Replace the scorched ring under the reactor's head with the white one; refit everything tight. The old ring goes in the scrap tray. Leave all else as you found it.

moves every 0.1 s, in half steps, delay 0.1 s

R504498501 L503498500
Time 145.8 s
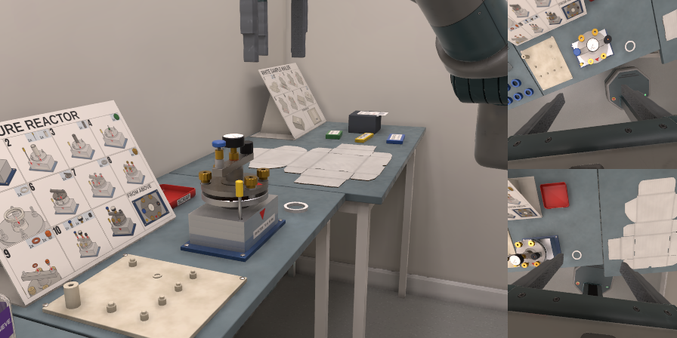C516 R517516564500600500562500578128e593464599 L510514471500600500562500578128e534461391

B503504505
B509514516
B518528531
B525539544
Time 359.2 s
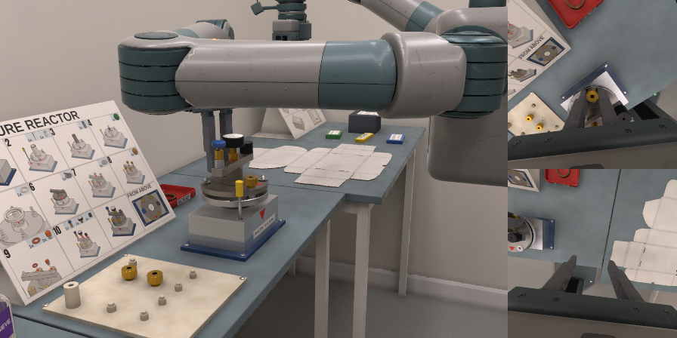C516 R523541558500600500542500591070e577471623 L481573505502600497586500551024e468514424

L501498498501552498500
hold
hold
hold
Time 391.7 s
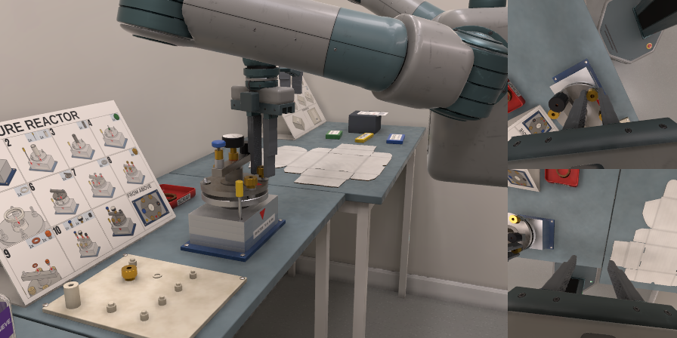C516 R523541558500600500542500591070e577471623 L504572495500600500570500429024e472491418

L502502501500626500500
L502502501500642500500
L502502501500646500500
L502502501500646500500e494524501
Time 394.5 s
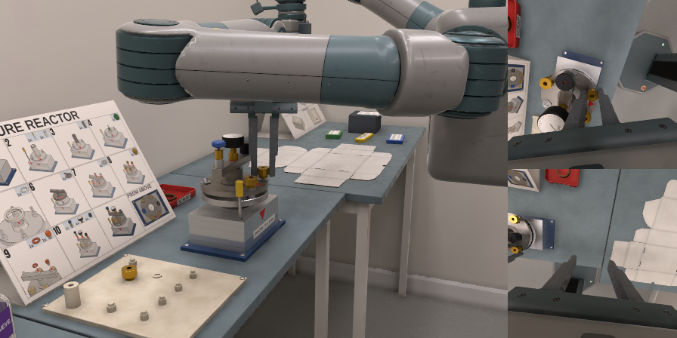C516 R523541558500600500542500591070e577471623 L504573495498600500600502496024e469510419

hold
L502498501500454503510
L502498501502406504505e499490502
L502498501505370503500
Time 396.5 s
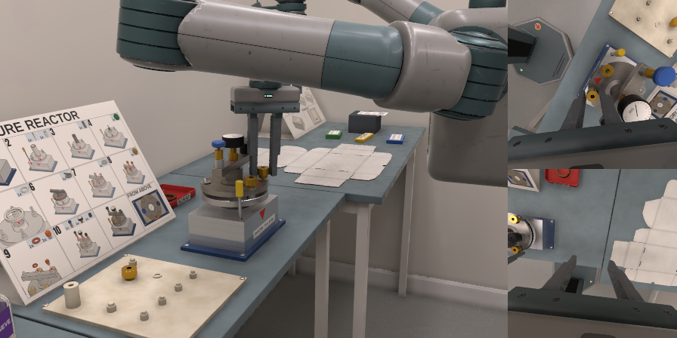C516 R523541558500600500542500591070e577471623 L504573495496600500406496467029e470500419

L501498498504356501500e503484500
L501498498504356501500
L503498500504356501500
L503498500506354502500e503484500
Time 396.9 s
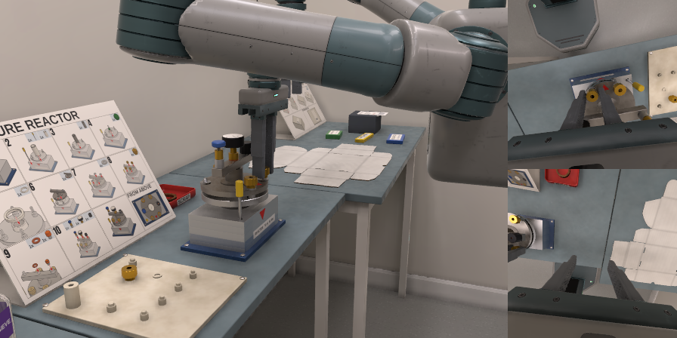C516 R523541558500600500542500591070e577471623 L504572495497600499454498411029e471497419

L503498500506354502500
L501498498504362501500
L501500498503432500500e503492502
L500500500498524499471
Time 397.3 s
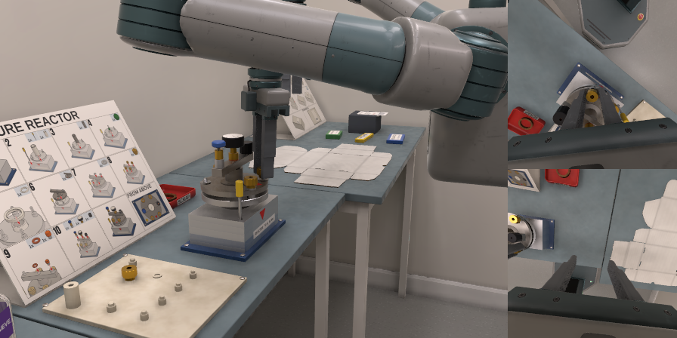C516 R523541558500600500542500591070e577471623 L504573495497600500544501410029e471495419

L502498501497600500500
L503498500494634501500
L503498500496642499500e496520502
L503498500494644501500
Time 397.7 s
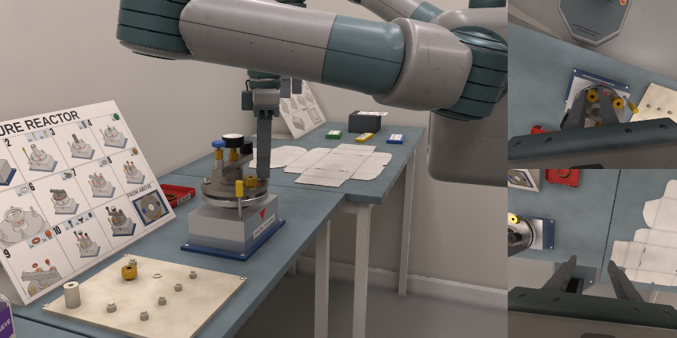C516 R523541558500600500542500591070e577471623 L504573495497600500493500400024e471496419

L503498500494644501500
L503498500493646500500e497514505
L503498500493644500500
L503498500492644501500
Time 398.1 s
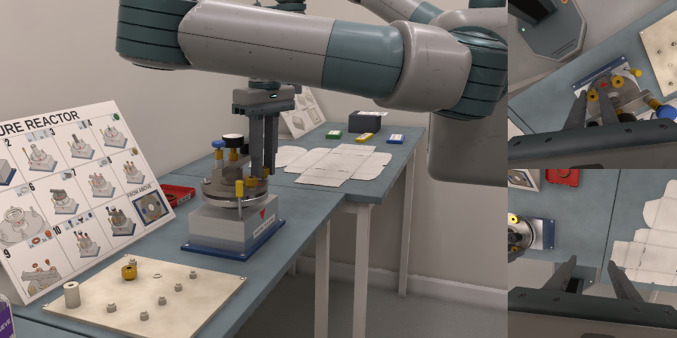C516 R523541558500600500542500591070e577471623 L504573495497600501420498440024e470499418

L501498498493644503500e497514508
L501498498495646504500
L503498500496646502500e498512503
L503498500494646501500
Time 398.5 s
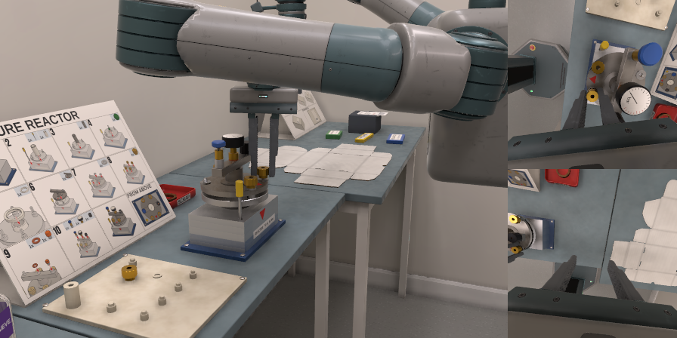C516 R523541558500600500542500591070e578471623 L504573495497600500402497520024e470502419

L503498500494644501500
L503498500494644501500e498512503
L503498500496644499500
L503498500496646499500
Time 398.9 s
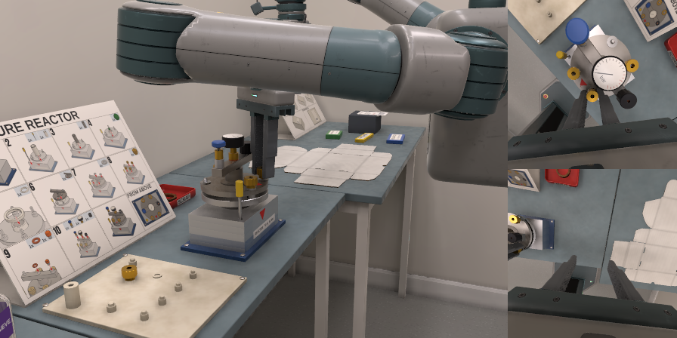C516 R523541558500600500542500591070e578471623 L504573495497600500451499587024e469504419

L503498500494646501500e498516503
L503498500494644501500
L503498500493644500500
L503500500493644500500e498512506
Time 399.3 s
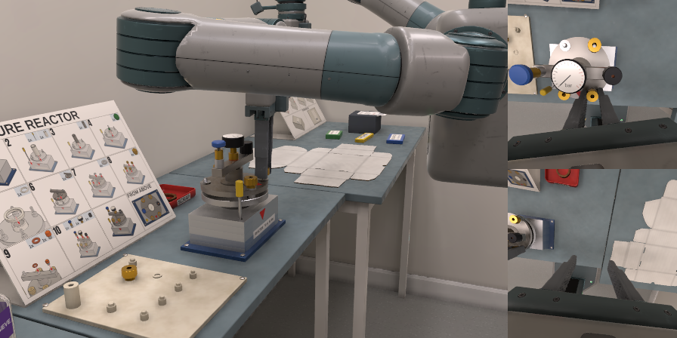C516 R523541558500600500542500591070e578471623 L504573495497600501524500597024e469507419

L503500500492646501500
L503500500493646503500
L501500498493644503500e498512506
L503500500493614503500
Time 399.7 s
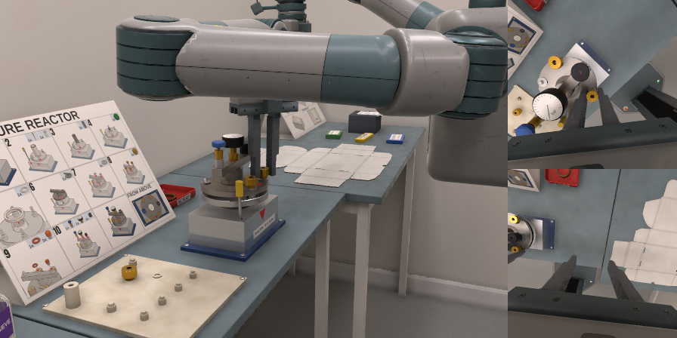C516 R523541558500600500542500591070e577471623 L504573495497600501593502536024e469509419

L503498500496568502500
hold
L503498500499508502500
hold
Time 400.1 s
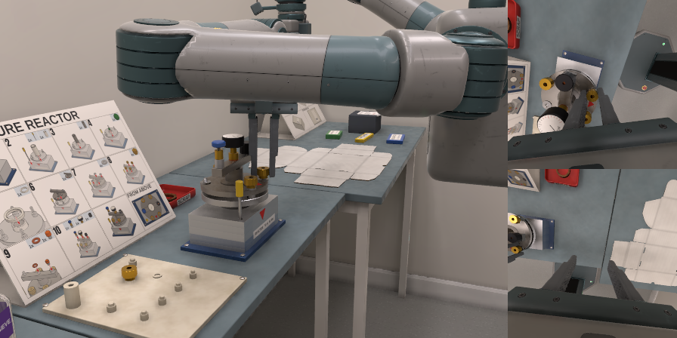C516 R523541558500600500542500591070e578471623 L504573495498600500600502496024e469510419

hold
L503498500500452503510
L503498500503404502505
L503498500503368502500e500490503
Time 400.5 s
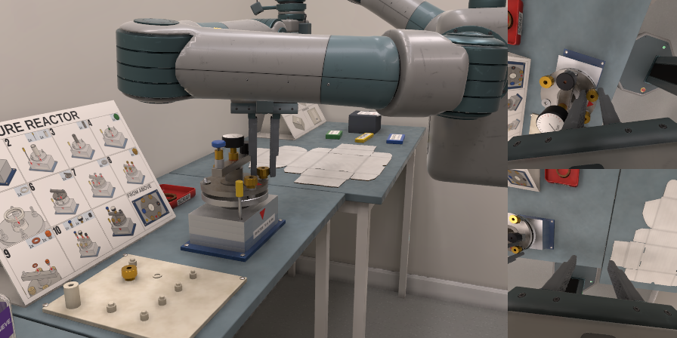C516 R523541558500600500542500591070e578471623 L504573495497600500600503509032e469510419

L500498500504358501500
L500498500504356501500e501484498
L501500498504356501500
L501500498504356501500
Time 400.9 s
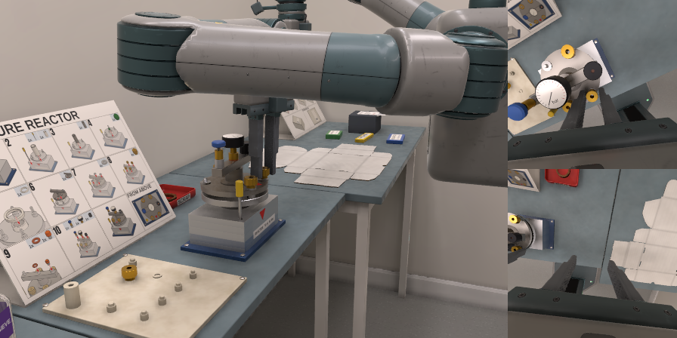C516 R523541558500600500542500591070e578471623 L504573495497600500561502579029e469508420

L503498500504356501500e501486498
L501498498506356502500
L501498498506356502500
L503498500506354502500e501486498
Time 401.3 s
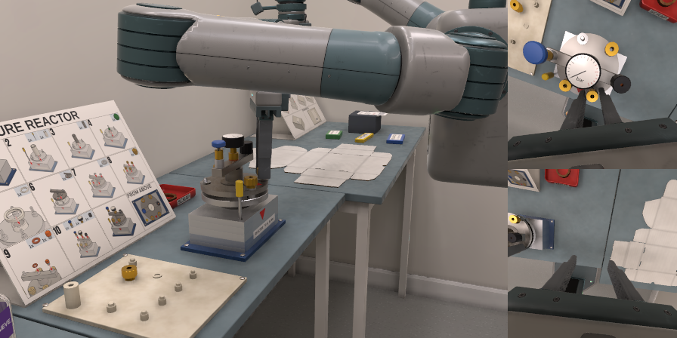C516 R523541558500600500542500591070e578471623 L504573495496600499480500598029e469505420

L503498500506354499500
L503498500506356499500
L501500498506356499500e504486498
L501498498506356502500
